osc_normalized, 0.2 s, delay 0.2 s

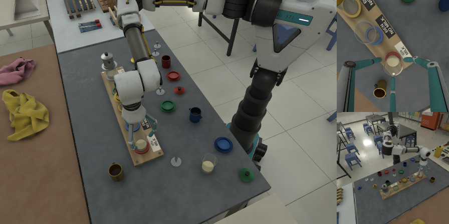R 513 -362 96, 0 0 -100, 26 97 0, 75, tips 0 -44 199, 38 22 200, -38 22 199. Base. Camera 871 -20 860, -54 -31 -78, -48 88 -2

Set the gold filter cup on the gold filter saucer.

[0.275, -0.035, -0.002, 0.001, -0.001, 0.049, 0.08, 0.000, 0.000, 0.000, 0.000, 0.000, 0.000, 0.000, 0.000, 0.000, 0.000, 0.000, 0.000]
